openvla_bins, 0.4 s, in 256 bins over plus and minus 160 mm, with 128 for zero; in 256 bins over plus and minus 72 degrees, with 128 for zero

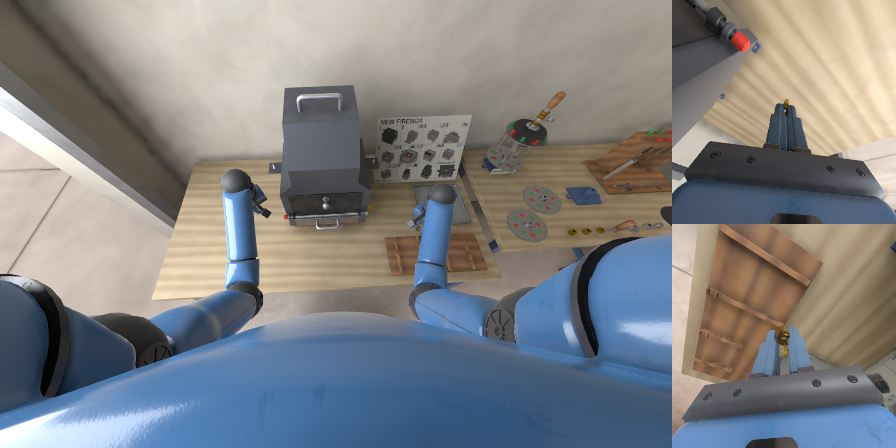R 326 15 878, 2 45 89, -68 -64 34, 17. L -293 -57 839, -7 26 96, -79 57 -21, 3. Base. Camera 905, 0 -48 -88

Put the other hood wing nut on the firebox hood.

114 71 126 128 110 91 1 124 79 119 123 140 167 0 128 128 128
